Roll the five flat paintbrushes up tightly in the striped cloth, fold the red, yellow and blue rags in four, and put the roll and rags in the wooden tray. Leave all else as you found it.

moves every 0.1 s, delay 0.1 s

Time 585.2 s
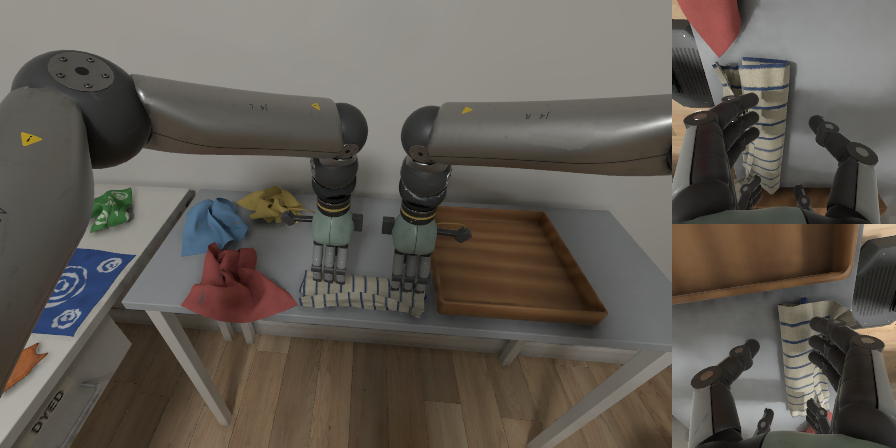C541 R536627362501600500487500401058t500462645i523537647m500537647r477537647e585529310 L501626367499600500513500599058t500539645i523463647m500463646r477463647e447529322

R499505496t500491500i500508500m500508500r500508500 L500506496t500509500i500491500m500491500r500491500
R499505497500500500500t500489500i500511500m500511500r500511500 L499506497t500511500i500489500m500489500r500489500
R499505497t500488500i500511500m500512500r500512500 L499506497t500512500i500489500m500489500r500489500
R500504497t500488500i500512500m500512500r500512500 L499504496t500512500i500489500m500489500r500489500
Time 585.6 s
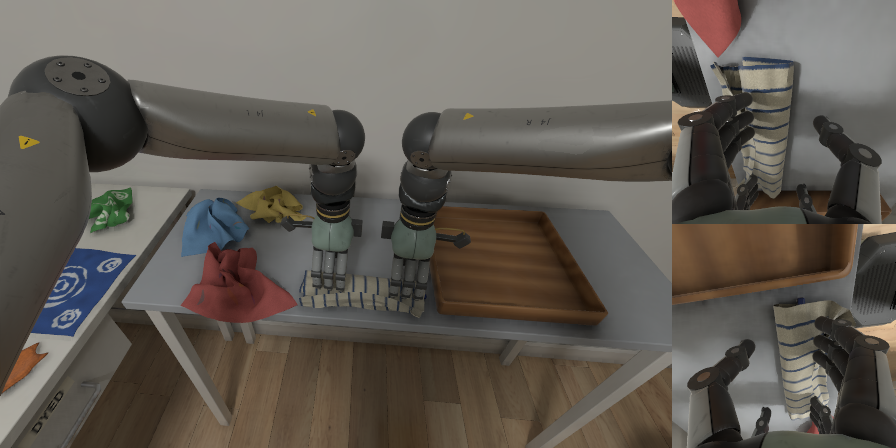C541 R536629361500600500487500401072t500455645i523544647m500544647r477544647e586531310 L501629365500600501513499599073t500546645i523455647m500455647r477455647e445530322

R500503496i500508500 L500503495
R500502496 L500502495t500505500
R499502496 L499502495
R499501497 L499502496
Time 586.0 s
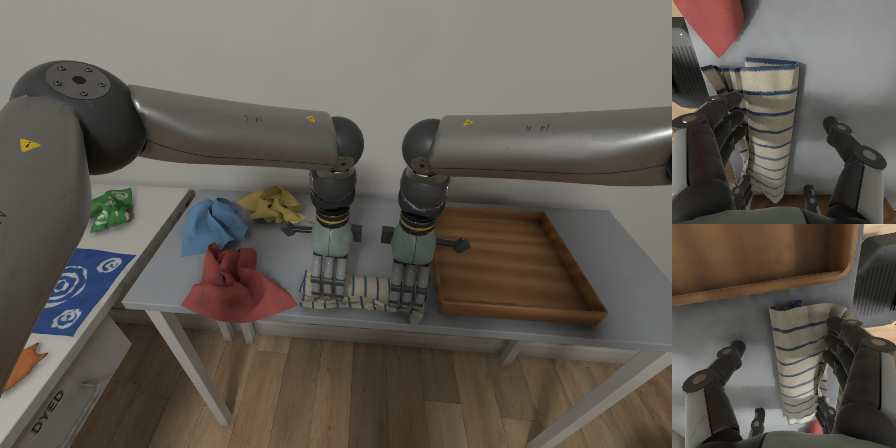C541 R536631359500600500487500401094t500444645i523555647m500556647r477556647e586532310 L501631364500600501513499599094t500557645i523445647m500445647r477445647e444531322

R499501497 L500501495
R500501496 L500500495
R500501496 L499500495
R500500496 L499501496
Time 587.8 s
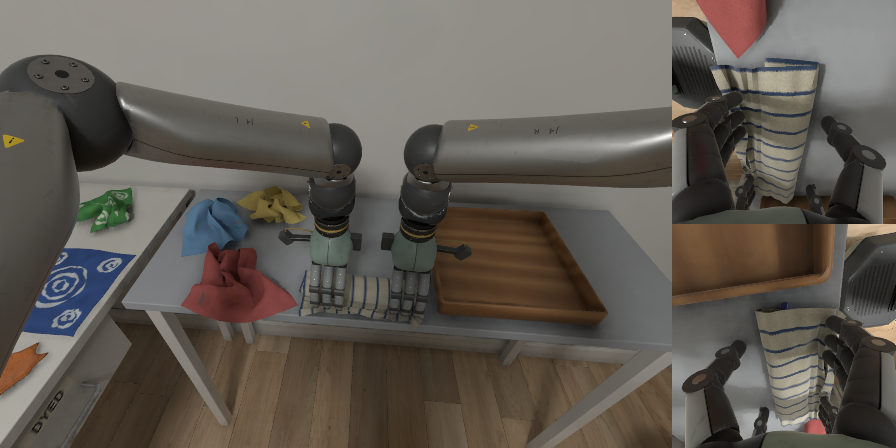C541 R536632356500600500487500401090t500446645i523553647m500554647r477554647e588531309 L501631359500600500513500599087t500552645i523447647m500447647r477447647e442530322

R499496501499500500500i500489500m500489500r500489500 L500496501499501500500i500511500m500510500r500511500
R499496501t500506500i500490500m500489500r500490500 L499495503499501500500i500505500m500505500r500505500
R499496501499500500500t500505500i500496500m500496500r500495500 L499496503498500500500t500497500i500504500m500504500r500504500
R499497501498500500500t500505500i500497500m500496500r500496500 L500497504t500503500
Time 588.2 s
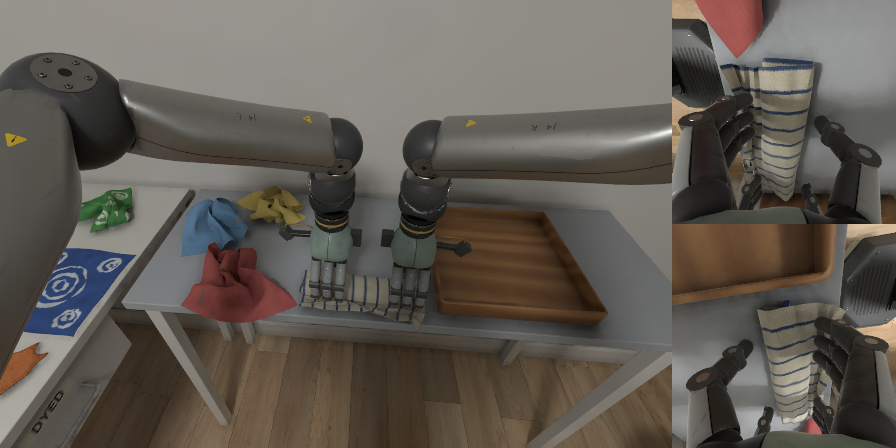C541 R536630356500600499487499401070t500455645i523541647m500542647r477541647e587530309 L501630360500600498514502599070t500545645i523457647m500457647r477457647e443530322

R499499502t500498500i500498500 L500499505499500501500t500504500i500501500m500501500r500501500
R499502501499500500500t500500499i500499500m500499500r500499500 L500502504499500501500t500501500i500501500m500501500r500501500
R500503500499500500500t500503500i500499500m500499500 L500503503499500500500
R500503500499500500500t500506500i500498500m500498500r500497500 L500503502499500500500t500493500i500503500m500503500r500503500
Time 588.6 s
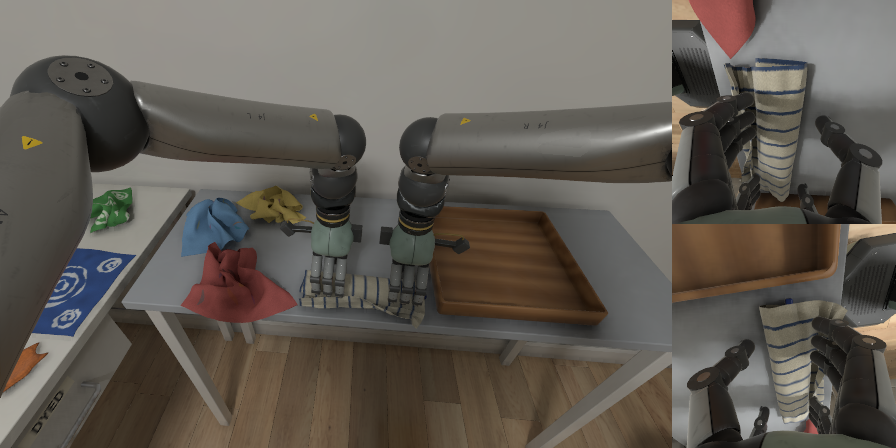C541 R535631357500600496487496401066t500456645i523540647m500540647r477539647e585530310 L501630362499600496513504599071t500547645i523458647m500458647r477458647e446530322

R500503500499500500500t500501500i500499500m500499500r500499500 L500503501499500500500t500499500i500501500m500501500r500501500
Rt500502500i500499500m500499500 L499502500499500500500
R500501499t500500499i500500499r500501500 L499501500t500499500r500499500
Rt500501500
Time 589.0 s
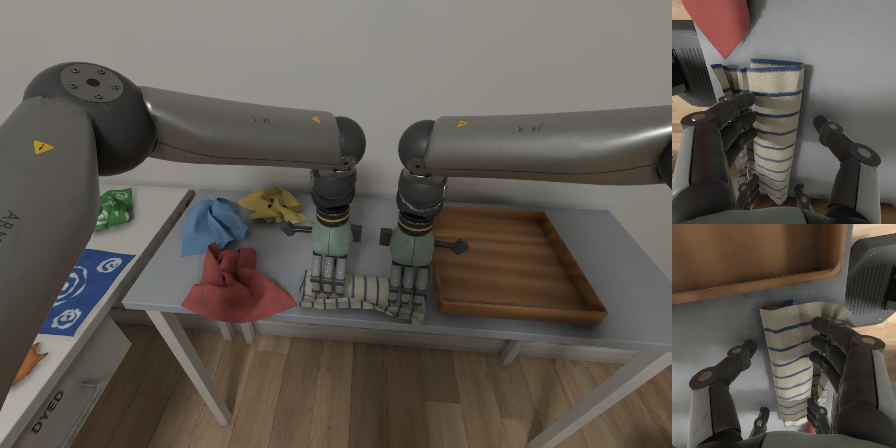C541 R535632358500600495487495401062t500459645i523539647m500539647r477538647e584532310 L501632363500600494513506599067t500544645i523460647m500460647r477460647e447532322

Ri500501500
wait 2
Rt500499500
hold
Rt500504500i500496500m500496500r500496500 Lt500497500i500503500m500503500r500503500
R500500499t500507500i500493500m500493500r500493500 L500500499t500493500i500507500m500507500r500507500
Rt500510500i500490500m500490500r500490500 Lt500490500i500510500m500510500r500510500
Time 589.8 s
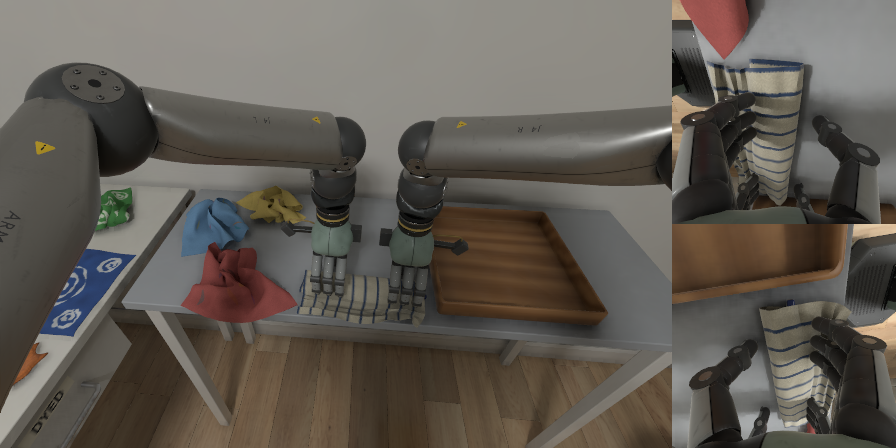C541 R535632358500600495487495401061t500460645i523539647m500538647r477538647e584532310 L501632363500600494513506599065t500543645i523460647m500460647r477460647e447532322

Rt500512500i500489500m500489500r500489500 Lt500488500i500511500m500511500r500511500
Rt500512500i500488500m500488500r500488500 Lt500488500i500512500m500512500r500512500
Rt500511500i500489500m500494500r500493500 Lt500488500i500512500m500512500r500512500
Rt500505500i500495500m500494500r500494500 Lt500488500i500512500m500512500r500512500
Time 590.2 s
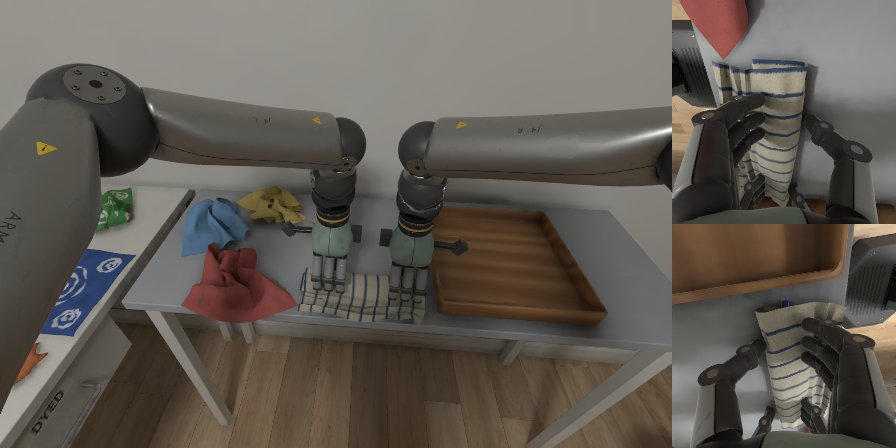C541 R535632358500600495487495401037t500471645i523527647m500526647r477526647e584532310 L501632363500600494513506599041t500531645i523472647m500472647r477471647e447532322

Rt500502499i500499500m500497499r500498499 Lt500488500i500506500m500506500r500511500
Rt500505498i500498499m500494498r500495498 Lt500497499i500502499m500502499r500502499
Rt500508498i500497499m500494498r500494498 Lt500493498i500504499m500505499r500505499
Rt500509498m500495499 Lt500491497i500506499m500506499r500506498
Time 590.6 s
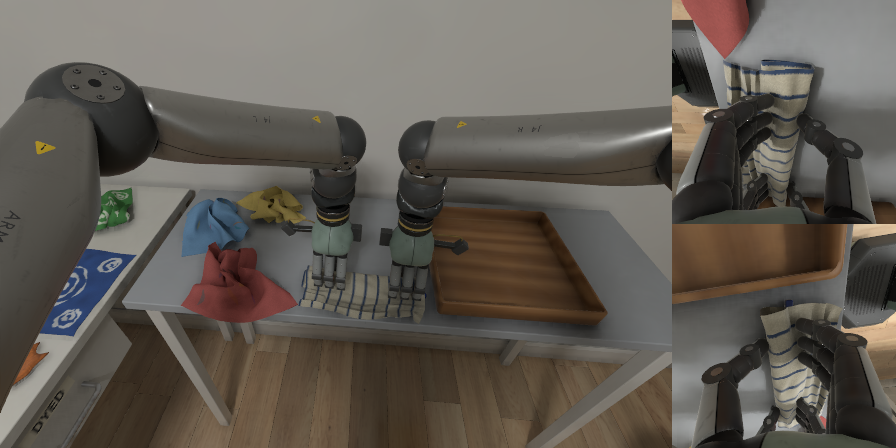C541 R535632358500600495487495401031t500474645i523521647m500523647r477523647e584532311 L501631364500600495514505599027t500524646i523481647m500479647r477478648e447532323

Rt500508498i500497499 Lt500491497i500506499m500507499r500507498
Rt500508498m500496500r500497500 L499502498
Ri500497500r500496500 L499503498t500493498i500503499m500504499r500505499
R499502499t500506498i500498500m500496499 Lm500503499r500505499
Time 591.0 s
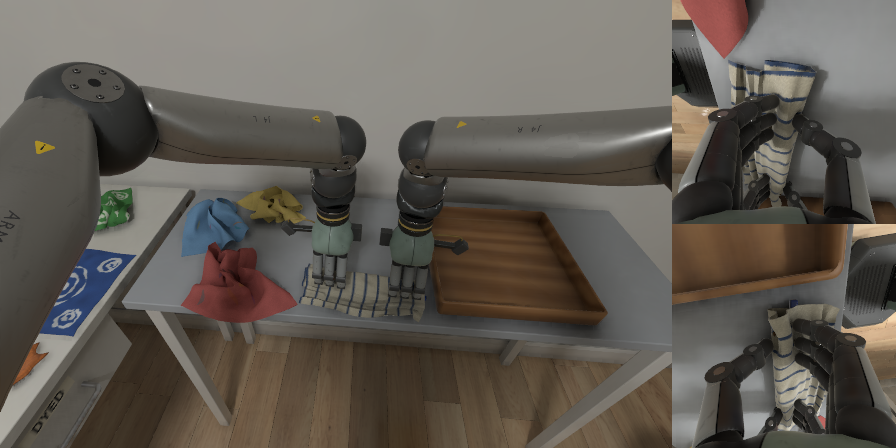C541 R535632358499600495487495401023t500479644i523518645m500520646r477519646e584532311 L501631364500600495514505599016t500518644i523486646m500484646r477481646e447532323

Rt500506498i500498500m500496499r500496499 L499504498
Rt500506498r500496499
R500503499i500499500 Lt500494498i500502499m500503499
Rt500505499
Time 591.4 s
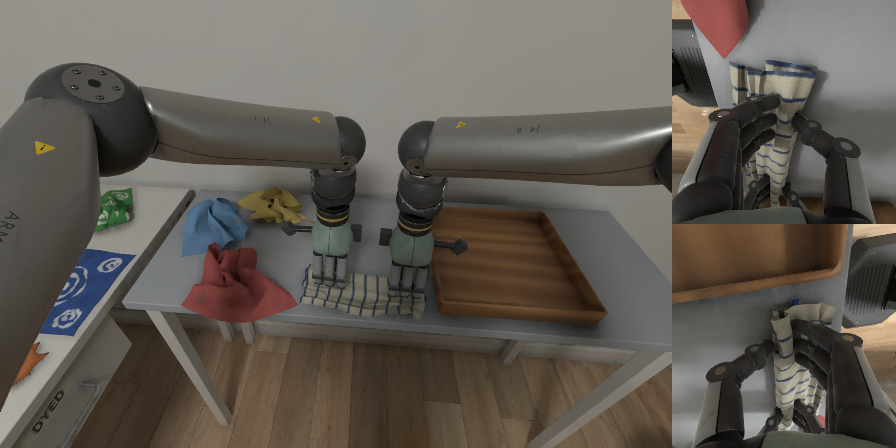C541 R535632358499600495487495401018t500481644i523516645m500516645r477519646e584532311 L501631364500600495514505599015t500518644i523487646m500485646r477483646e447532323

R500503499500500500500t500504499
hold
Rt500503499
Ri500501501m500499501r500497500
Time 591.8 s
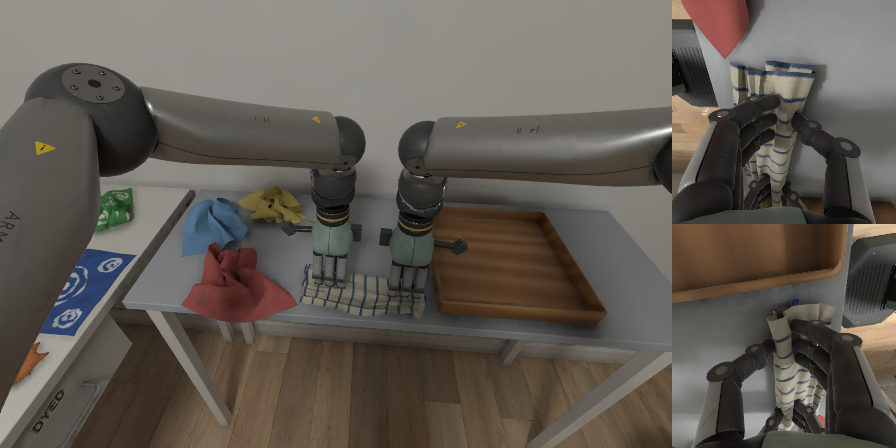C541 R535632358499600495487495401017t500481644i523515645m500516645r477519646e584532311 L501631364500600495514505599015t500517643i523487645m500485646r477483646e447532323

Rt500502500m500500501 Li500502500
L499505499
Rt500501500
Rr500498500
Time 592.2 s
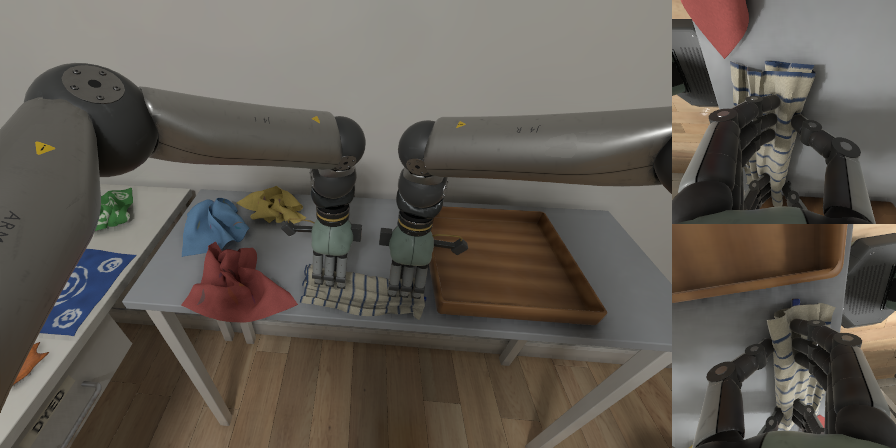C541 R535632358499600495487495401018t500481644i523516646m500516646r477519646e584532311 L501631364500600495514505599015t500517643i523487646m500485646r477483645e447532323

Rt500501500
Ri500501501m500500501
hold
Rt500501500
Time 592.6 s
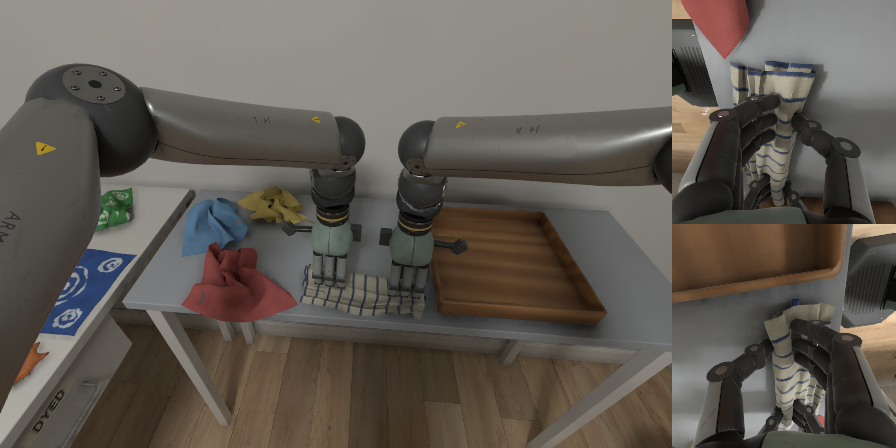C541 R535632358499600495487495401019t500480645i523516646m500517646r477519647e584532311 L501631364500600495514505599015t500517643i523487646m500485646r477484645e447532323

Ri500501500
Rt500501500
hold
L500504499
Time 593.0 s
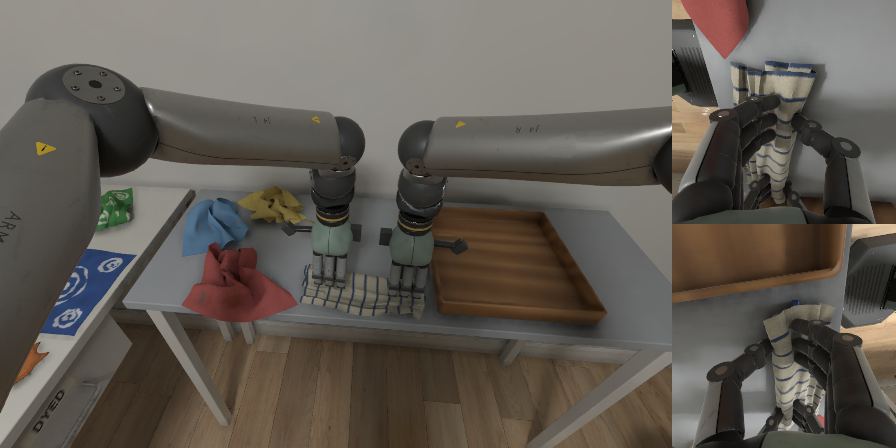C541 R535632358499600495487495401019t500480645i523517646m500517646r477519647e584532311 L501631364500600494514505599014t500517643i523487646m500485646r477484645e447532323

hold
hold
hold
hold
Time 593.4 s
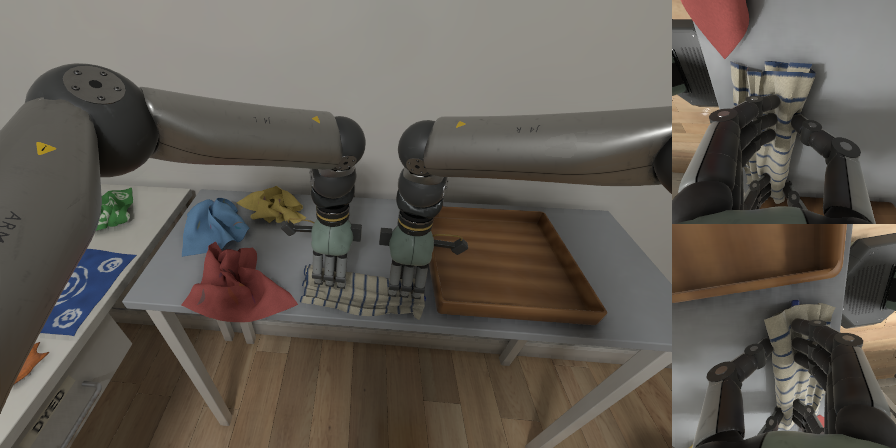C541 R535632358499600495487495401020t500480645i523517646m500517646r477518647e584532311 L501631364500600494514506599014t500517643i523487646m500485646r477484645e447532323

hold
Rt500501500
hold
hold
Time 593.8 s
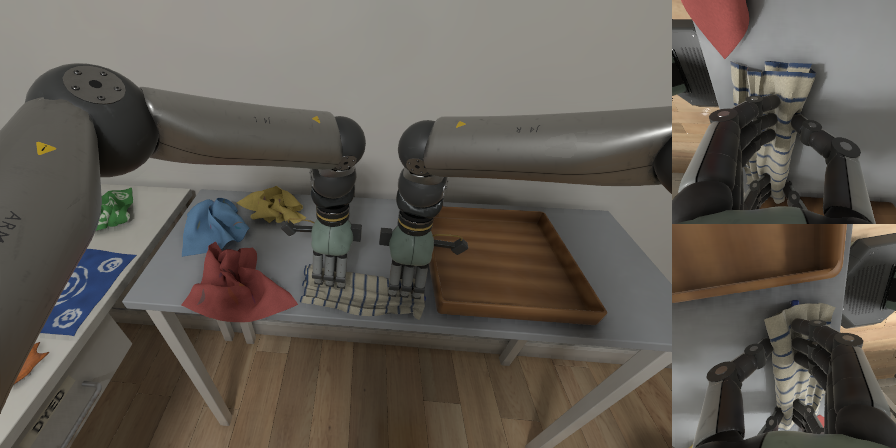C541 R535632358499600495487495401020t500480645i523517646m500517646r477518647e584532311 L501631364500600494514506599014t500517643i523487646m500485646r477484645e447532323

hold
hold
hold
hold
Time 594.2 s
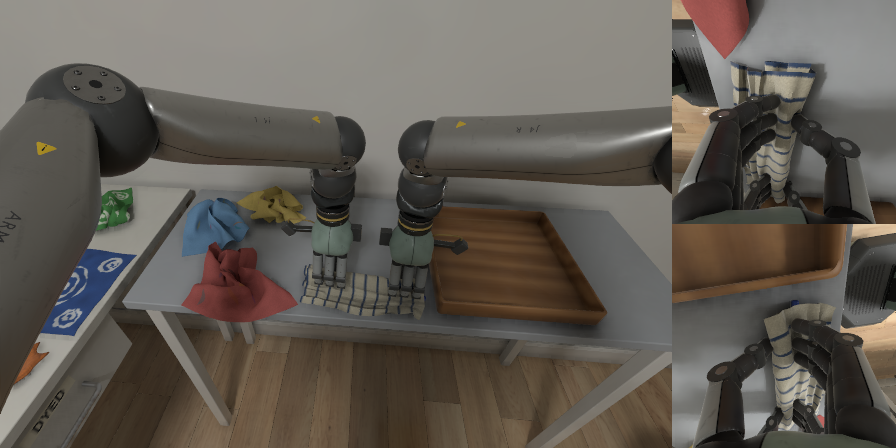C541 R535632358499600495487495401020t500479645i523517646m500517646r477518647e584532311 L501631364500600494514506599014t500517643i523487646m500485646r477484645e447532323

hold
hold
hold
hold
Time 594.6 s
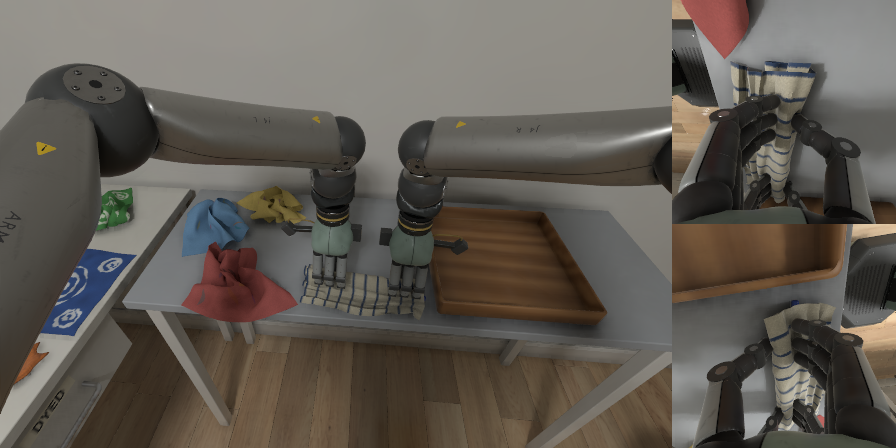C541 R535632358499600495487495401020t500479645i523517646m500516646r477518647e584532311 L501631364500600494514506599014t500517643i523487646m500485646r477484645e447532323

hold
hold
hold
hold
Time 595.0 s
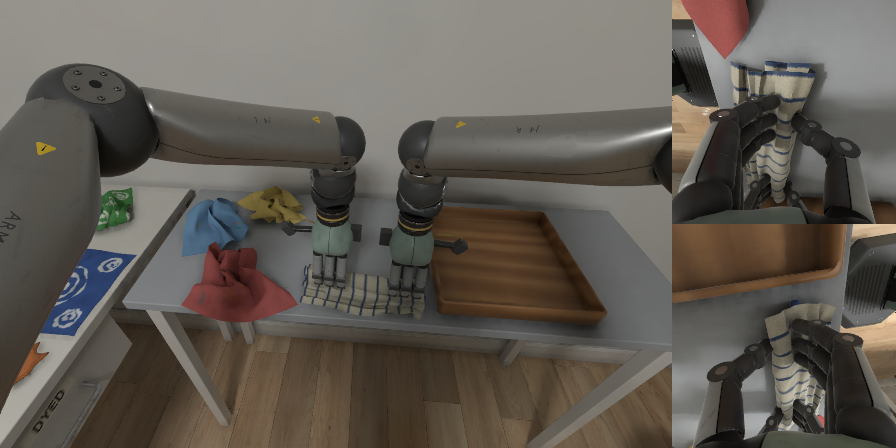C541 R535632358499600495487495401020t500479645i523517646m500516646r477518647e584532311 L501631364500600494514506599014t500517643i523487646m500485646r477484645e447532323

hold
hold
hold
hold
